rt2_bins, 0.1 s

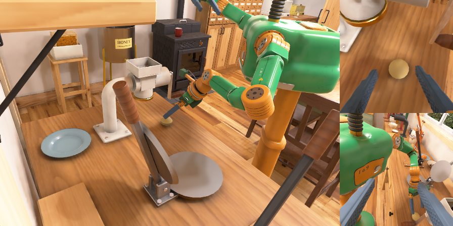R 287 -79 423, -47 77 -42, 81 57 15, 80. L 371 162 72, 56 -23 -79, -37 -93 1, 70. Camera 277 944 545, 11 -85 -52, -98 -17 7

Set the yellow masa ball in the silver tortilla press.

0 128 128 128 128 128 128 0 133 125 116 127 127 128 43
